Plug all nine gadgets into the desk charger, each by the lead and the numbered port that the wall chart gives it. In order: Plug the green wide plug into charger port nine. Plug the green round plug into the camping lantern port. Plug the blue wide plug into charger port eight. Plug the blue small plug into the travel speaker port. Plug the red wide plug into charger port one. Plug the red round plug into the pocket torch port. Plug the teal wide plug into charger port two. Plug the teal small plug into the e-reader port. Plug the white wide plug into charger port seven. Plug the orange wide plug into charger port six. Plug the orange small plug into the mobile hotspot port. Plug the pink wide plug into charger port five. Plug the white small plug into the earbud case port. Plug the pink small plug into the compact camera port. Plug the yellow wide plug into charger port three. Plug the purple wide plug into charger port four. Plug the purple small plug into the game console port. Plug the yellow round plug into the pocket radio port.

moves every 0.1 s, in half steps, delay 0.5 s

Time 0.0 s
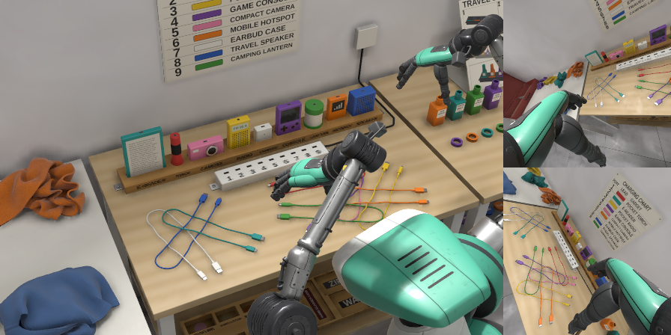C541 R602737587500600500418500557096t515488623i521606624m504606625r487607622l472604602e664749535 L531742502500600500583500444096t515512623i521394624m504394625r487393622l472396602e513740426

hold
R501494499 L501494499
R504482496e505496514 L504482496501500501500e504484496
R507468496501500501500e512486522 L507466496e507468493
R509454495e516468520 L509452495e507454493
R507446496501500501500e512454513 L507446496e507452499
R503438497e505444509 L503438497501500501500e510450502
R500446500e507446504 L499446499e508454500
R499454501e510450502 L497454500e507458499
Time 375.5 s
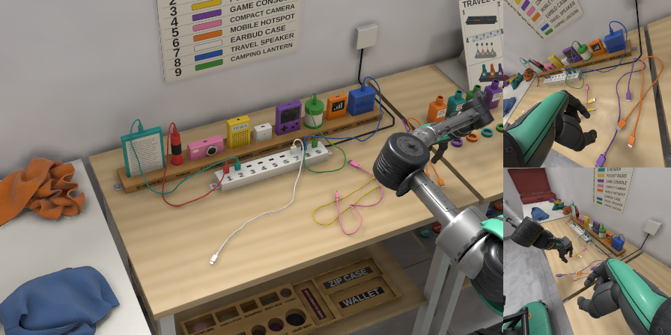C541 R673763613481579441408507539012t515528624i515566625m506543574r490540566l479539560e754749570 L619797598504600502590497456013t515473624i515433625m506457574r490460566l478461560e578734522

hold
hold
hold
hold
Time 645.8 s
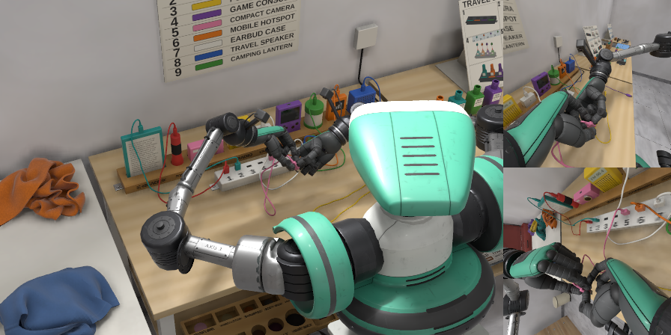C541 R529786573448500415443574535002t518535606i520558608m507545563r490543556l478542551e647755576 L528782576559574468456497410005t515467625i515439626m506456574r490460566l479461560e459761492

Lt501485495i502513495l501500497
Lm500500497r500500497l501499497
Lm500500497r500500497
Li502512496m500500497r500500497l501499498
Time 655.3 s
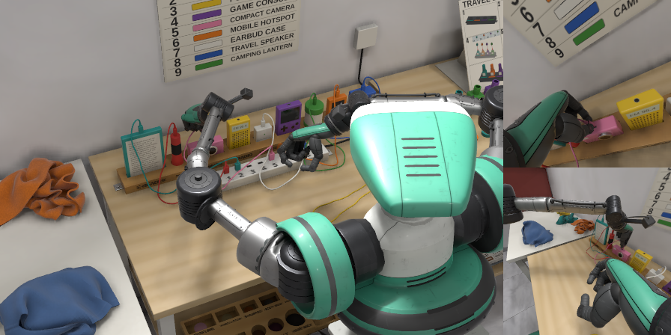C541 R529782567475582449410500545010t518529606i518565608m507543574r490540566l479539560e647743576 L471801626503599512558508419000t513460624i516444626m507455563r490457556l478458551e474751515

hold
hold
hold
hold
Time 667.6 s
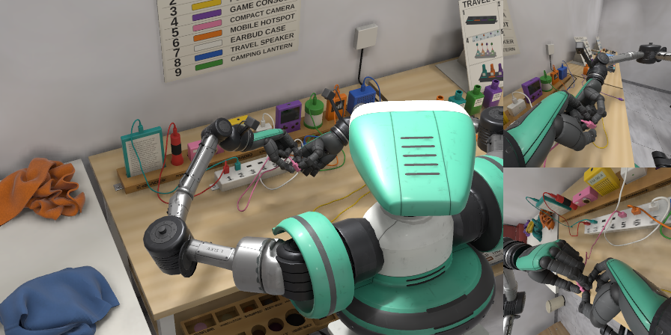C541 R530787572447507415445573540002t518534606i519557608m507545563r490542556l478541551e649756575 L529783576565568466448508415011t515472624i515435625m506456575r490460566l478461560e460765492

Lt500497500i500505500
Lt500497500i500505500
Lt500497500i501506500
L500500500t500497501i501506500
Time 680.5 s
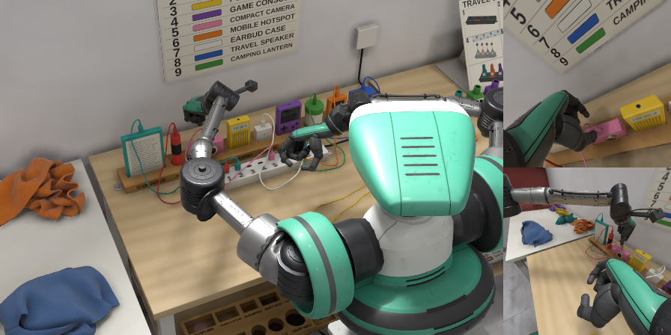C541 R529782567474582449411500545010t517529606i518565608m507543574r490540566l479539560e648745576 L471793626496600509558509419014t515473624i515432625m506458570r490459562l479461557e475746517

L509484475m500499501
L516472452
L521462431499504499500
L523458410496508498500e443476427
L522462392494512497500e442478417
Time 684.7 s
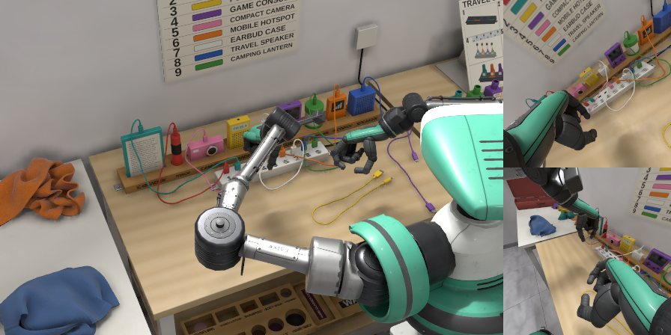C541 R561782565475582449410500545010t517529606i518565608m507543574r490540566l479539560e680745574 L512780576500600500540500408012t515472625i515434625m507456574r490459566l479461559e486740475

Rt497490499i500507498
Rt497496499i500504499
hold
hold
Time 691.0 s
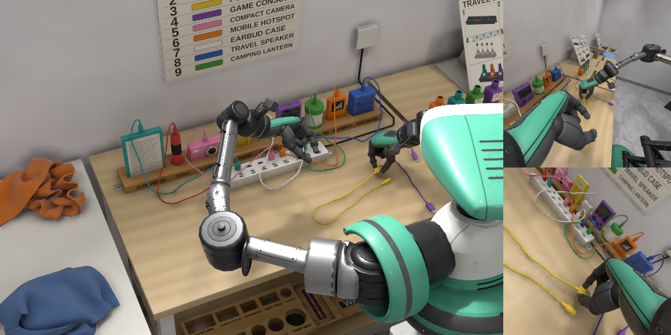C541 R590816608499600499429500570003t515533624i516559626m507544565r491540558l479540553e688746571 L538768568564567462449500414012t515472625i515434625m507456574r490459566l479461559e488752484

R469476463443518515500 L525490501
R466476463443518515500 L518504502
R465476462443518515500 L515512505
R467476462443516515500 L513520505
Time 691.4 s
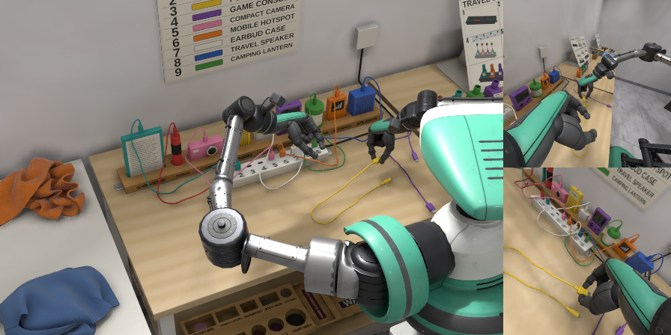C541 R586804604494598479433511573004t516533624i516559626m507545563r490541557l479541551e687741571 L542764568564567462448500414012t515472625i515434625m507456574r490459566l479461559e488750484

R469478461443516515500 L513522505
R469480461443516515500e491522503 L513522505
R468480459444518514500 L511522506
R468480459444518514500 L510522505
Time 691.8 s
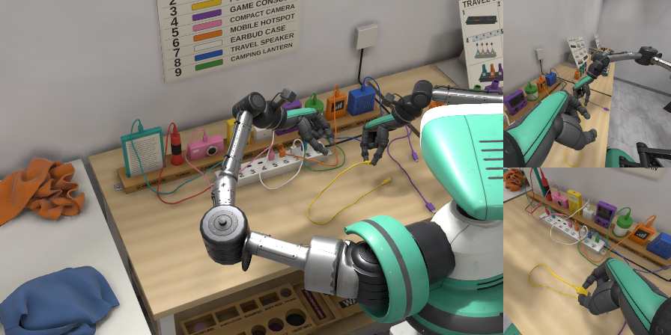C541 R579799595480581445440534572004t516533624i516559626m507545563r490543556l478542551e683744573 L548762569564567462448500414012t515472625i515434625m507456574r490459566l479461559e489750486

R468480456446518515500 L510522505
R470482462450516514500 L511520503
R476484468456512511500 L510516505
R483488475467508509500 L507510502
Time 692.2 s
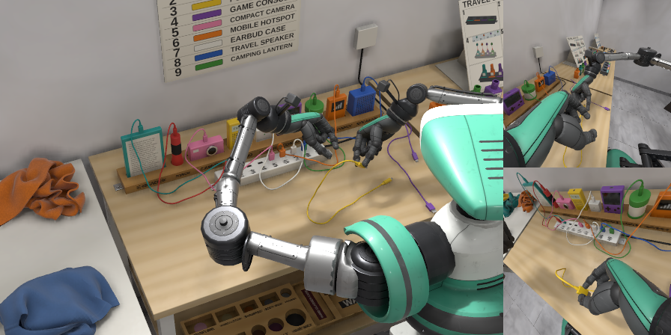C541 R572793587466551421443555561004t516533624i516559626m507545563r490543556l478542551e680749574 L550766570564567462448500414012t515472625i515434625m507456574r490459566l479461559e489752487

R489492483479506506500 L504508502
R495496491490504504500
hold
hold
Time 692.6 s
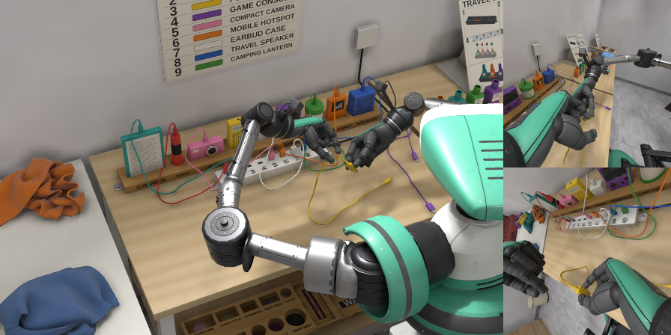C541 R565788578452516414444570544004t516533624i516559626m507545563r490543556l478542551e680755574 L552771571564567462448500414012t515472625i515434625m507456574r490459566l479461559e490754488

hold
hold
L504500502
L513502505497500500500
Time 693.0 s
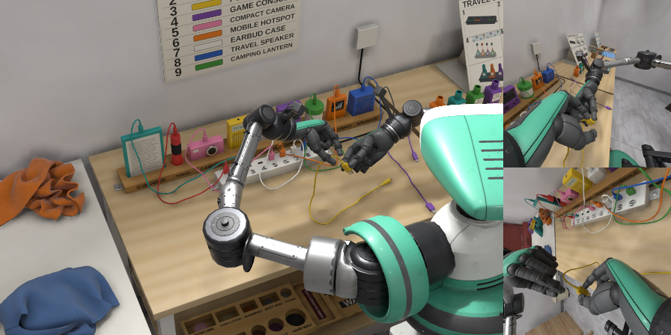C541 R562785575447499415443574534004t516533624i516559626m507545563r490543556l478542551e680759573 L553772571564567462448500414012t515472625i515434625m507456574r490459566l479461559e490754488

L521506508
L525510512e506496516
L521516513
L515520513499498501500
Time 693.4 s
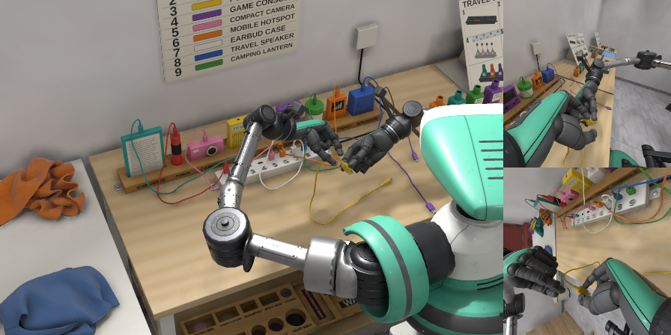C541 R562785575447499415442574534004t516533624i516559626m507545563r490543556l478542551e680759573 L553772571564567462449500414012t515472625i515434625m507456574r490459566l479461559e490754488

L508526509
L506528503
L501526499
L503520497
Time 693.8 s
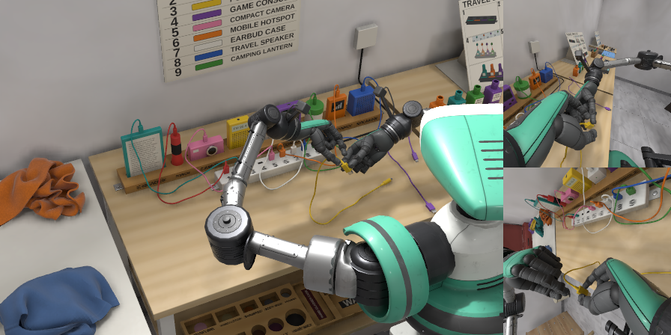C541 R562785575447499415442574534004t516533624i516559626m507545563r490543556l478542551e680759573 L557774573564567461448499414012t515472625i515434625m507456574r490459566l479461559e491754490

L504512496
L506508497
hold
hold
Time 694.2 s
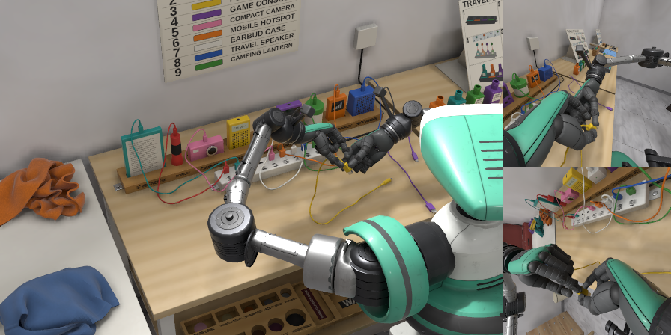C541 R562785575447499415442574534004t516533624i516559626m507545563r490543556l478542551e680759573 L559779575564567461449498414012t515472625i515434625m507456574r490459566l479461559e492756492

hold
hold
hold
L500498497503502500500t500495500i501505500
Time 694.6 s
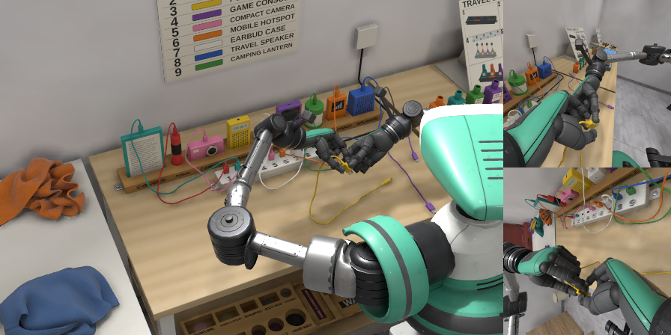C541 R562785575447499415442574534004t516533624i516559626m507545563r490543556l478542551e680759573 L560782574564567461449498414012t515472625i515434625m507456574r490459566l479461559e492757492

L500498497507502502500
Lt500495500i501505500
Lt500495500i500505500
Lt500495500i500505500
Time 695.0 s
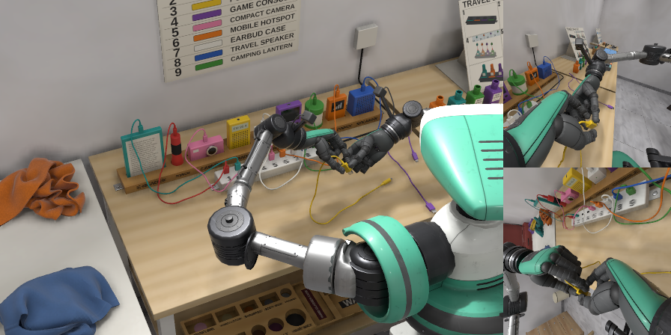C541 R562785575447499415442574534004t516533624i516559626m507545563r490543556l478542551e680759573 L560782574564567461449498414012t515472625i515434625m507456574r490459566l479461559e492757492

Lt499495500i500505500
Li500503500
Lt500495498i501506498r500500499
R500498500 Lt501489496i502512496m500500497r500500497l500500498
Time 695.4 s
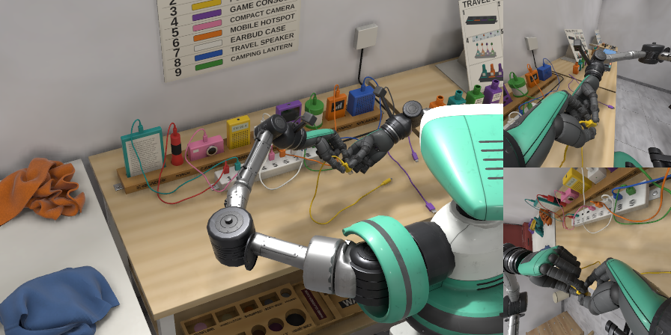C541 R562785575447499415442574534004t516533624i516559626m507545563r490543556l478542551e680759573 L560782574563568463449501414005t515467625i516439626m507456574r490459566l479461559e492757491

Lt501487496i502513496
Lm500500497r500500497l501500497
Lm500500497r500500497
Rt502509497i501491497 Lm500500497l501499498
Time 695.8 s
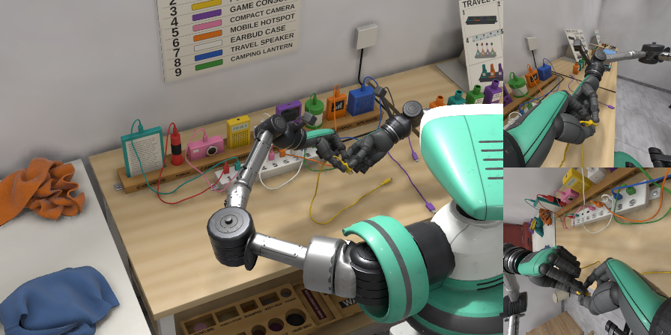C541 R562785575447499415442574534004t516533624i516559626m507545563r490543556l478542551e680759573 L560782574563568463448501414000t515464625i516442626m507456574r490459566l479461559e492757491

Rt500503499i500497499 Lm500500497r500500497l500500498
Rt500499500i500501500
Rt500499500i500501500 Lm500500497r500499497l500500498
Rt500498500i500502500
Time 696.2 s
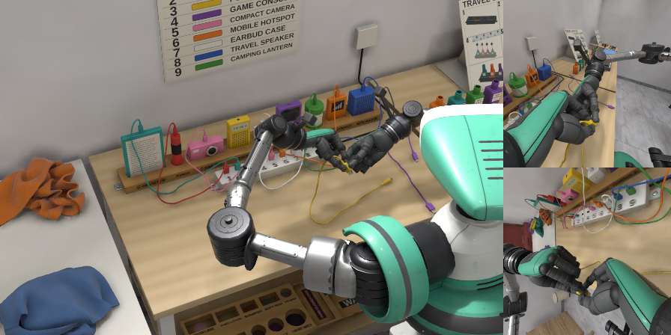C541 R562785575447499415442574534004t516533624i516559626m507545563r490543556l478542551e680759573 L560782574563568463448501414000t515463625i516444626m507456571r490460563l479461557e492757491

Rt500498500i500502500 Lm500500497r500499498l500499498
Rt500495500i499506500m500500502r500499501l500499501
Rt500496500r500499502l501497503 Lm500499497r500499498l500499498
Rm500499507r500498506l500499504
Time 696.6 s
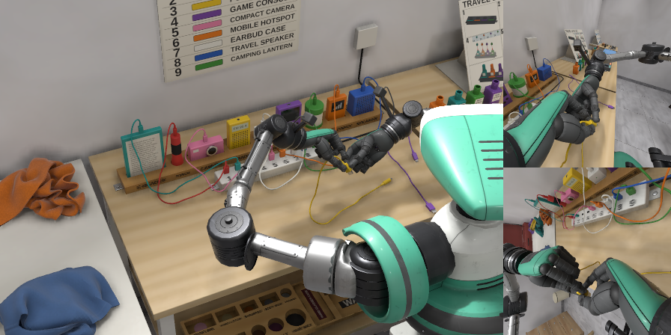C541 R562785575447499415442574535006t515532624i516560626m507545563r490543556l478542551e680759573 L560782574563568463448501414000t515463625i516444626m507456568r490460560l479460555e492757491

Rm500499504r500499504l500499503
Rm500498505l500499505
Rm500499504r500498503l501499504
Ri500499499r500498503l501500504
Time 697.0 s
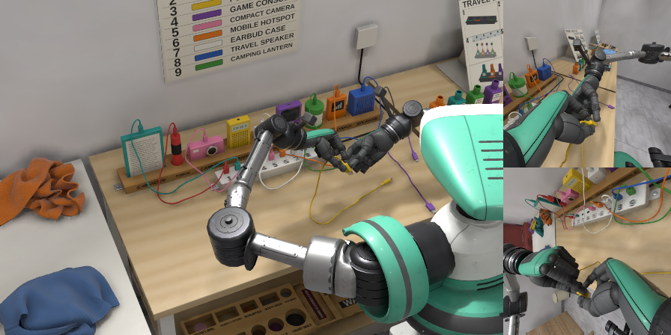C541 R562785575447499415442574534010t515529625i516564626m507545563r490543556l478542551e680759573 L560782574563568463448501414000t515463625i516444626m507456565r490459558l478460552e492757491

Rr500499503
Rm499501502
R503502500r500501501
R508504500m500501502r500501501
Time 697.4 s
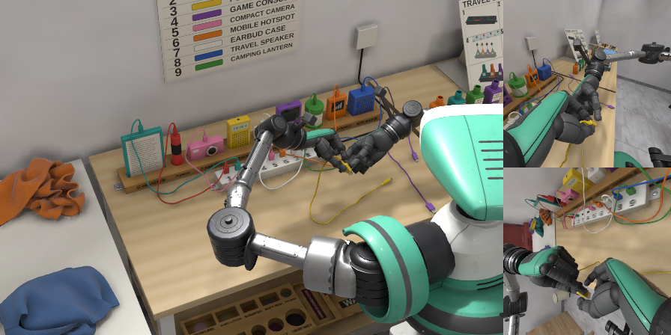C541 R562785575447499415442574534014t515527624i515568626m507543569r490541561l478539556e680759573 L560782574563568463448501414000t515463625i516444626m507455563r490458556l478459551e492757491

R515508505r500501501
R522512509 L499500501
R532516520e516498494 L491500505500496506500
R540516531 L480502508501490510500
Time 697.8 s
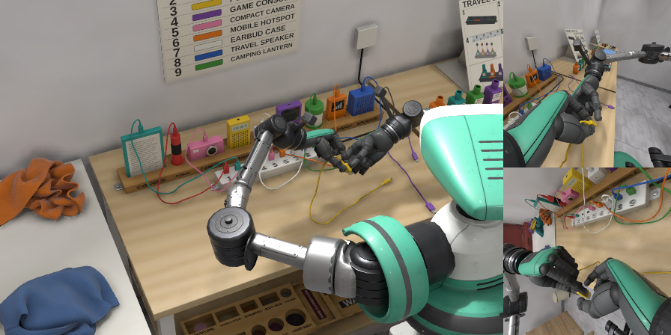C541 R562785575447499415442574534014t515526624i515567625m506543573r490539565l479539559e680759573 L560782574563568463448501414000t514463625i516444626m507455563r490458556l478459551e492757491

R544512541504496502500 L463504516502480517500
R544508544510494505500 L447510519501474524500
R534500539517488509500 L431510529502466531500
R524496529522484512500 L422512534503462535500
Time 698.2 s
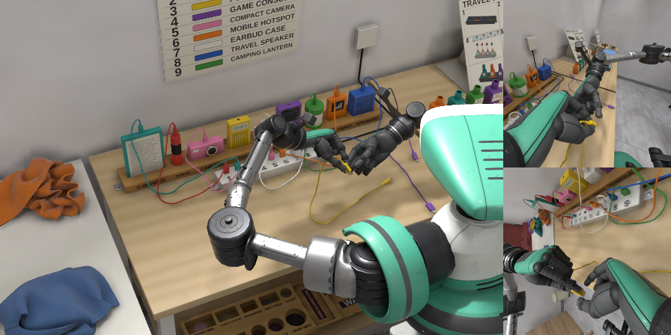C541 R565787576447499415442574535014t515526624i515567625m507544574r490540566l479539560e682759572 L559782574563568463449500414000t514463625i516444626m507455563r490458556l478459551e492757491

R514492517528478515500 L418512535503458538500e491462484
R507488510532476517500 L417512534503458538500e493462487
R504484507533474518500 L418512535503458538500e497466494
R503484506535474517500 L419514537503460538500
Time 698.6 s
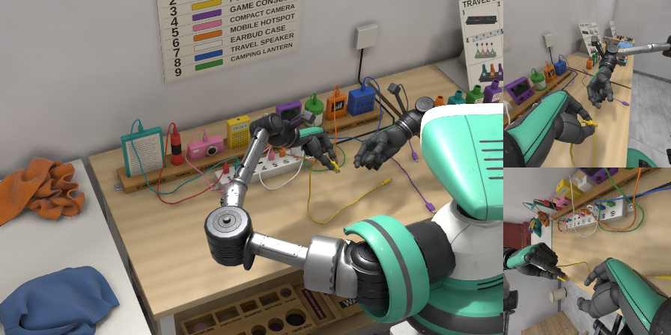C541 R574790584450501414440571536014t515526624i515567625m507544574r490540566l479539560e684760571 L551784578558577472462495408000t514463625i516444626m507455563r490458556l478459551e490754489

R504486504536474518500 L419514537503460538500
R504486504535474520500e486490505 L422516537503460538500
R503484503533474518500 L425516540503460538500
R503484503533474518500 L428518543502464534500
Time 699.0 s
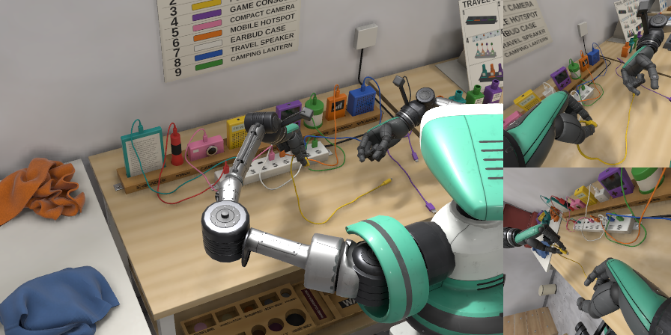C541 R577788588463515408427556539014t515526624i515567625m507544574r490540566l479539560e682760572 L534787586542590488492490401000t514463625i516444626m507455563r490458556l478459551e488747486

R504486502536474518500 L437520547500472527500
R506486503536476518500 L449526553502480520500
R506484503533476518500 L463530551501490513500e527506546
R506486503533474518500 L473534544
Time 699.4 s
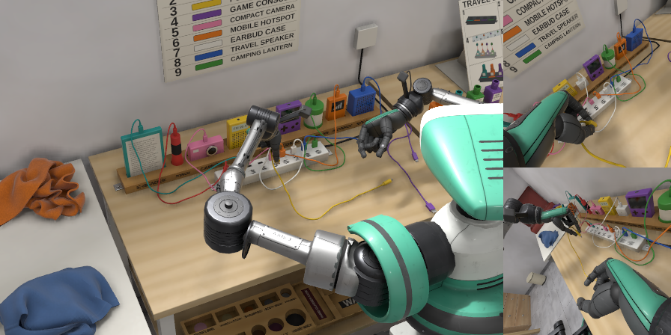C541 R578786589476533409414537536014t515526624i515567625m507544574r490540566l479539560e679759573 L516791594519598498522494403000t514463625i516444626m507455563r490458556l478459551e489743487

R504486502531476515500 L485532533
R503488500526480514500 L492530521
R503492500518486511500 L498522510
R503494500512490508500 L500516503
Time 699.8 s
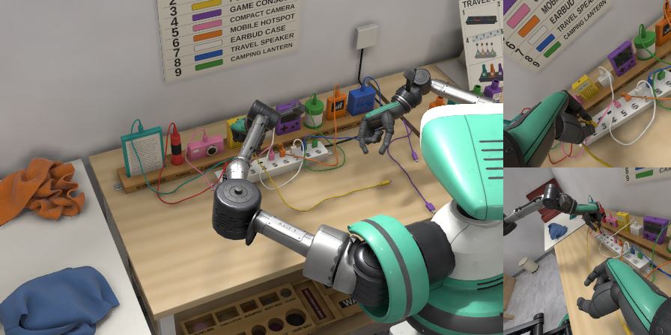C541 R580784590486553416405517526014t515526624i515567625m507544574r490540566l479539560e677758574 L504795604503600501540500408000t514463625i516444626m507455563r490458556l478459551e493742496

hold
hold
hold
L503504500504486502500
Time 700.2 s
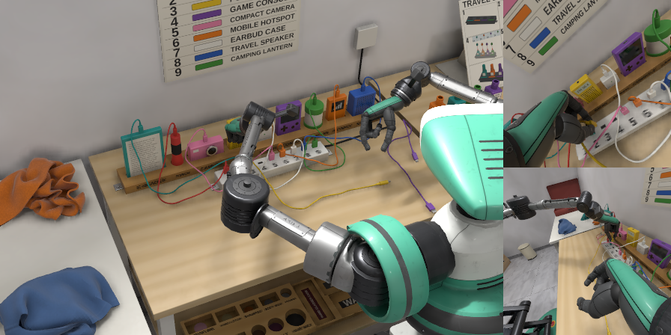C541 R581782591492568427401503513014t515526624i515567625m507544574r490540566l479539560e675757575 L500801611501600501540500408000t514463625i516444626m507455563r490458556l478459551e498744502

L504510499507476502500
L507514499506482500500
L504514499
L503512500500498500500
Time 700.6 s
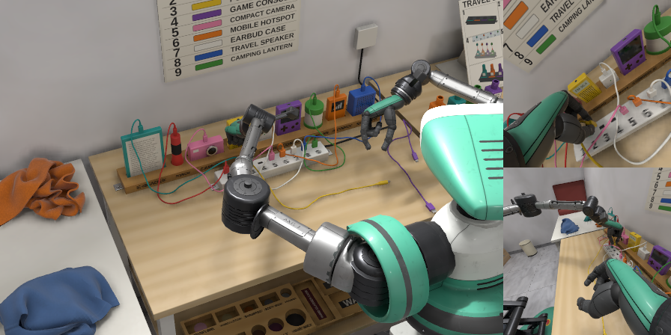C541 R581782591493571430401500510014t515526624i515567625m507544574r490540566l479539560e675757575 L500803611501600501540500408000t514463625i516444626m507455563r490458556l478459551e498745503

L500510500
hold
hold
hold
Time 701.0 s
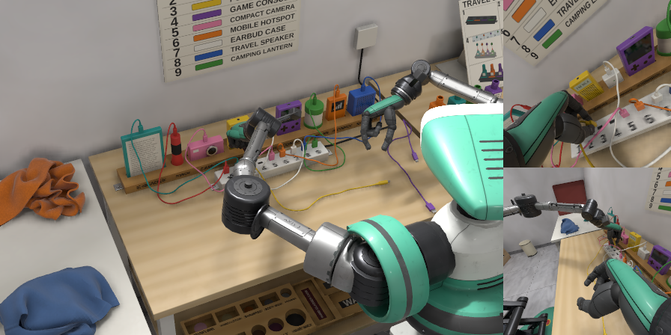C541 R581782591493570429401500510014t515526624i515567625m507544574r490540566l479539560e675757575 L501805611500600504550504413000t514463625i516444626m507455563r490458556l478459551e498746503

hold
hold
L501500501
L501502501501502499500
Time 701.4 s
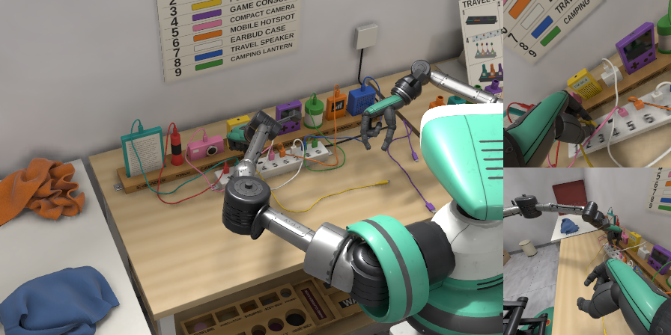C541 R581782591493570429401500510014t515526624i515567625m507544574r490540566l479539560e675757575 L501807611500600504551503414000t514463625i516444626m507455563r490458556l478459551e498747503

hold
hold
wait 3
L500500500500498500500t502485495i503515494r500499500l500499500
L500502500500496500500i503516494
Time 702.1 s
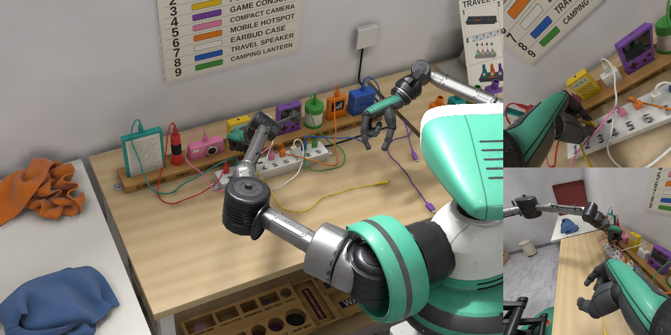C541 R581782591493570429401500510014t515526624i515567625m507544574r490540566l479539560e675757575 L501807611501600505550504413000t514463625i516444626m507455563r490458556l478459551e498747503

L501504499500496500500t502484495
L501506499500496500500
L501506499
L500508500500498500500
L500510500500498500500
L500514500e503498503
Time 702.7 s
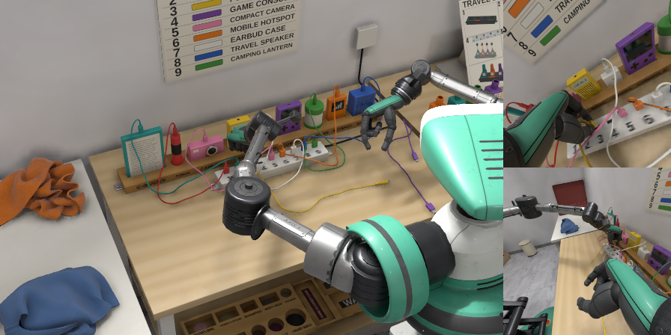C541 R581782591493570429401500510014t515526624i515567625m507544574r490540566l479539560e675757575 L501808611501600505551504414000t514463625i517444626m507455563r490457556l478458551e498747503

L500512500500498500500
hold
L499510499
hold
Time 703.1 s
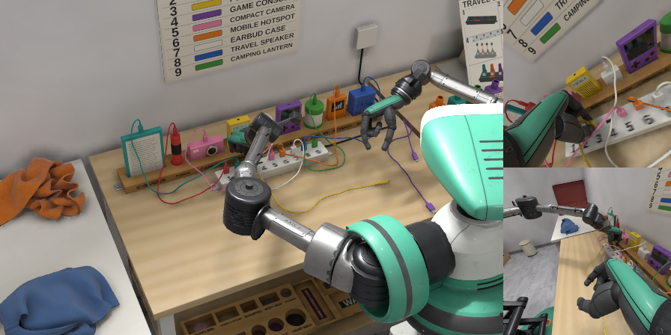C541 R581782591493570429401500510014t515526624i515567625m507544574r490540566l479539560e675757575 L501809611501600505553504415000t514462625i517444626m507455563r490457556l478458551e499748504

hold
R500500500 L499506499t502486495i502515495
L499502499t502487495i501514495
L499498499499502499500t502487496
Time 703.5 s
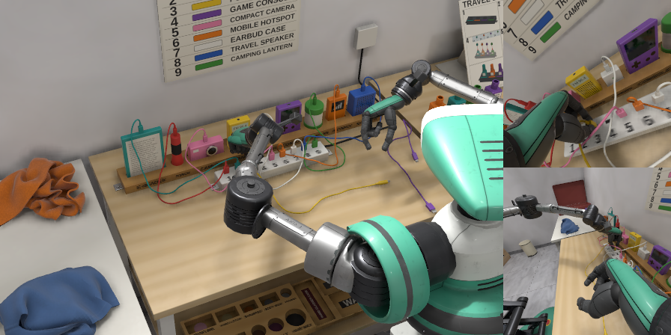C541 R581782591493571429401500510014t515526624i515567625m507544574r490540566l479539560e675757575 L502809611501600505554504416000t514462625i517444626m507455562r490457556l478458551e499747504

L500494500499504499500t502488496i502513495
L500488500500506500500i502513496
L500484500500506500500i502512496
L499486499t502488496
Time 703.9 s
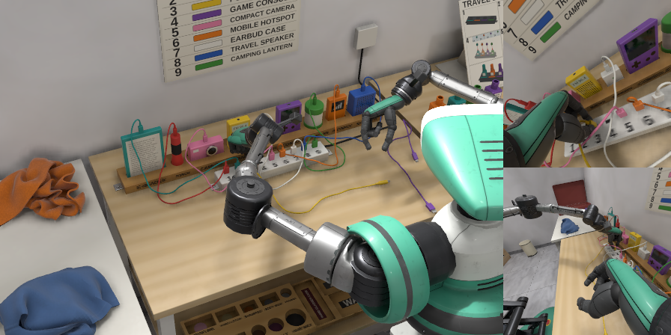C541 R581782591493571429401500510014t515526624i515567625m507544574r490540566l479539560e675757575 L502809611501600505554504416000t514462625i517444626m507455562r490457556l478458551e499747504

hold
hold
L501500499
hold
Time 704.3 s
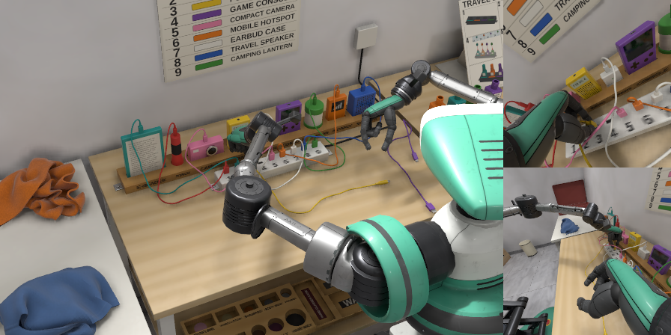C541 R581782591493570429401500510014t515526624i515567625m507544574r490540566l479539560e675757575 L501808611501600505551503414000t514463625i516444626m507455562r490457556l478458551e499747504

Lt502487496i502513495
L497502500501496499500t503484495i503516494
L497506500504492499500
L497508500503492500500
L500508500500494500500
L500508500
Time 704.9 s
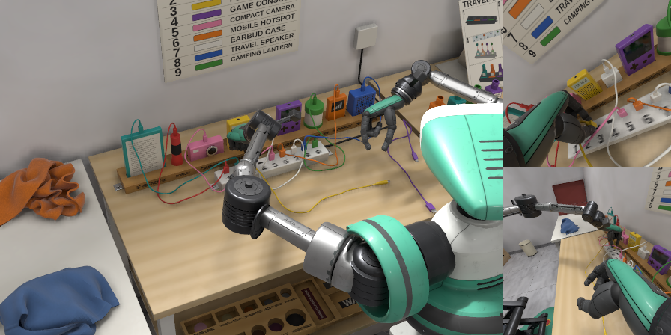C541 R581782591493570429401500510014t515526624i515567625m507544574r490540566l479539560e675757575 L502807611501600505550503414000t514463625i516444626m507455562r490457556l478458551e498746503

L501508499500498500500
L501510499500498500500
L500514500500498500500
L500514500
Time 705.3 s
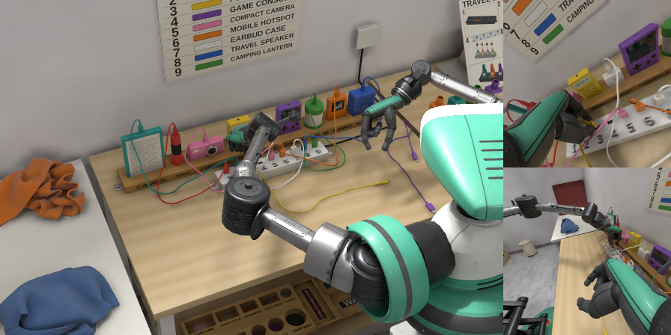C541 R581782591493570429401500510014t515526624i515567625m507544574r490540566l479539560e675757575 L501808611502600506554504416000t514463625i517444626m507455562r490457556l478458551e498747503

hold
hold
L499512499t503477491i503523490m500500501
L500512500499498501500t504470486i505529485
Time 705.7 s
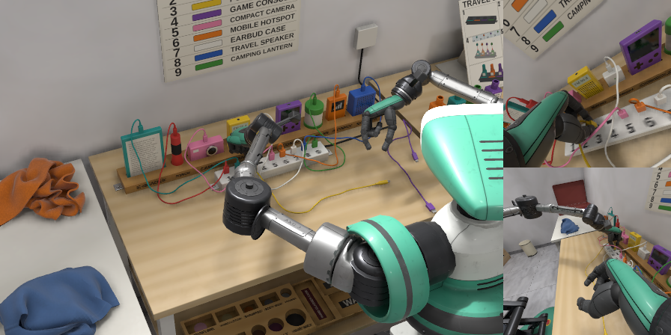C541 R581782591493571429401500510014t515526624i515567625m507544574r490540566l479539560e675757575 L501809611502600506556504417000t514462625i517444626m507455562r490457556l478458551e499748504

L500514500i505530485
L500518500
L499520499
L499524499
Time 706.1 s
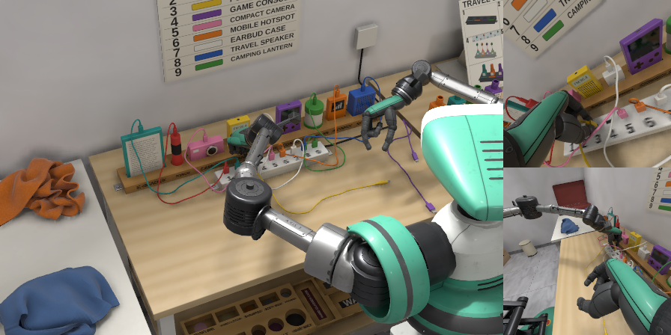C541 R581782590493571429401500510014t515526624i515567625m507544574r490540566l479539560e675757575 L501810611502600507556505417000t514462625i517444626m507455562r490457556l478458551e499748504

L497526497
L497528497
L497528497
L496522498
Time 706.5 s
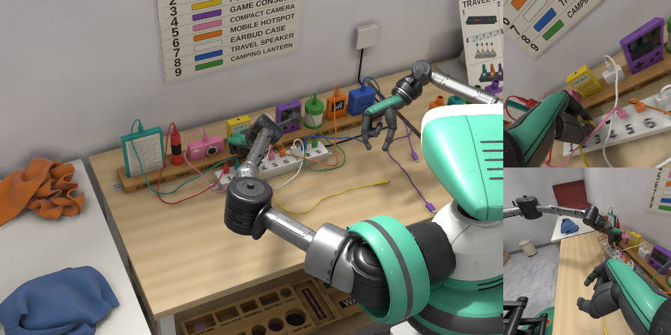C541 R581782590493571429401500510014t515526624i515567625m507544574r490540566l479539560e675757575 L501810611501600507557505418000t513461624i516444626m507455563r490457556l478458551e499748504

hold
hold
L496512498t506472487i506530485
L496502498t505480492i504521490m500500502r500501502l500501501
